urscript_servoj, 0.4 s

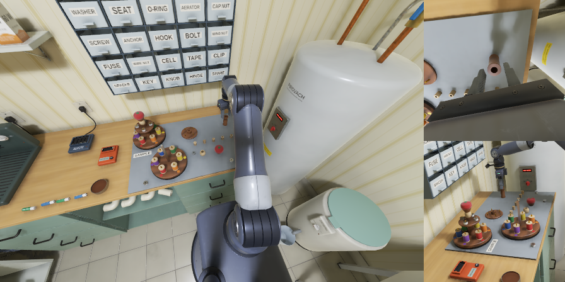R joints 9 63 42 0 75 -23, 688 -91 91, 0 -1 -100, 26 -97 1, 42. Torso joints 560. Base. Camera 23 144 700, 61 -13 -78, -20 -98 1
servoj([0.1513, 1.0917, 0.7285, -0.0008, 1.3133, -0.4091])
rq_move(157)
set_torso([0.560])
set_base([0.000, 0.000, 0.0000])

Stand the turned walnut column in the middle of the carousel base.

servoj([0.1503, 1.1014, 0.7327, -0.0009, 1.2991, -0.4084])
